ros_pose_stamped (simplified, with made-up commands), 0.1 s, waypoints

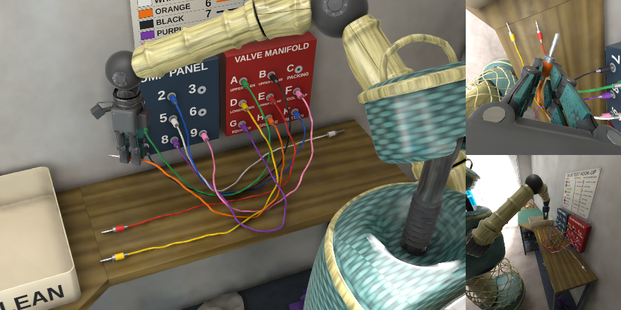R 744 205 1039, -5 5 -100, 73 -68 -6, 14. Base. Camera -369 601 2007, 65 -40 -64, -52 -86 1
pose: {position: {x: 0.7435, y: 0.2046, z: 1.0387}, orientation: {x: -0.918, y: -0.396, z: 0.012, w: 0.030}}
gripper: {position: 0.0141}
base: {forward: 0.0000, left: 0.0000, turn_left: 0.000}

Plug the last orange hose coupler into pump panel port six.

pose: {position: {x: 0.7741, y: 0.1679, z: 1.1098}, orientation: {x: -0.967, y: -0.252, z: 0.004, w: 0.020}}
gripper: {position: 0.0004}
base: {forward: -0.0006, left: 0.0000, turn_left: 0.000}
